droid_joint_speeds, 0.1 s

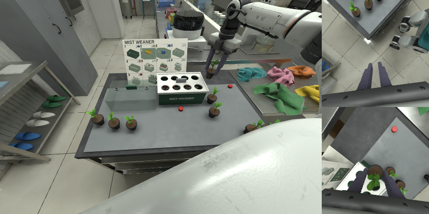R joints 104 58 -104 61 -82 91 -100, 527 -502 186, 1 0 -100, -98 -21 -1, 55. L joints 105 81 -72 123 111 -115 -10, 311 360 291, 0 0 -100, -84 -54 -1, 20. Torso joints 368. Base. Head -23 52. Camera 139 -29 530, 57 -24 -78, -39 -92 0

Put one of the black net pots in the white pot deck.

[0.10, -0.55, -0.11, -0.28, 0.19, 0.07, -0.16, 0.58, 0.02, 0.00, 0.02, 0.01, 0.02, -0.02, 0.02, 0.85, -0.006, 0.000, 0.000, 0.00, 0.00, 0.00]
